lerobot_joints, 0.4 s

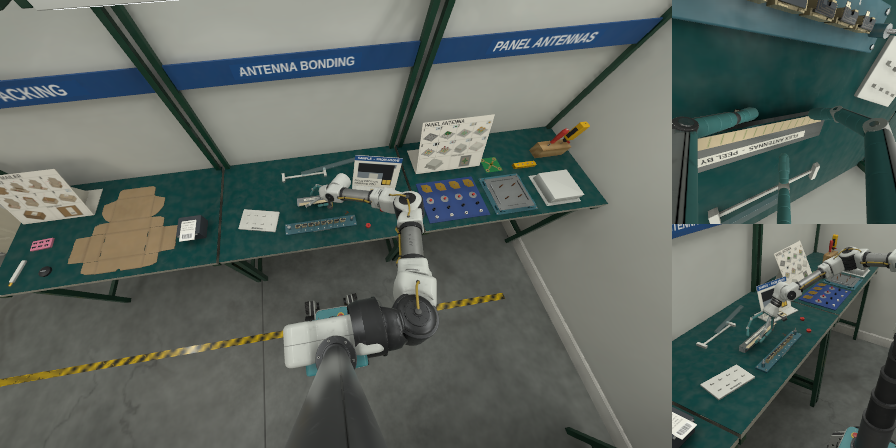R joints 77 24 -109 76 94 -31 -18, 703 18 40, 23 51 -83, 35 75 56, 75, tips 0 -45 199, 38 22 199, -38 22 199. Torso joints 457. Base. Camera 41 -16 1159, 41 -6 -91, -16 -99 0
{"j1.pos": 77.1, "j2.pos": 23.7, "j3.pos": -108.6, "j4.pos": 75.5, "j5.pos": 94.2, "j6.pos": -30.9, "j7.pos": -17.6, "grip.pos": 43, "thumb_x.pos": 0.0, "thumb_y.pos": -45.5, "thumb_z.pos": 199.2, "index_x.pos": 37.7, "index_y.pos": 21.9, "index_z.pos": 199.2, "middle_x.pos": -37.5, "middle_y.pos": 21.6, "middle_z.pos": 199.3, "t1.pos": 456.9, "forward.pos": 0.0, "left.pos": 0.0, "turn_left.pos": 0.0}

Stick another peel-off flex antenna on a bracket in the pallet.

{"j1.pos": 72.3, "j2.pos": 28.7, "j3.pos": -107.7, "j4.pos": 86.4, "j5.pos": 50.3, "j6.pos": -34.8, "j7.pos": 40.3, "grip.pos": 43, "thumb_x.pos": 0.0, "thumb_y.pos": -44.4, "thumb_z.pos": 199.1, "index_x.pos": 37.6, "index_y.pos": 21.6, "index_z.pos": 199.3, "middle_x.pos": -37.8, "middle_y.pos": 21.7, "middle_z.pos": 199.3, "t1.pos": 457.9, "forward.pos": 0.0, "left.pos": 0.3, "turn_left.pos": 0.0}
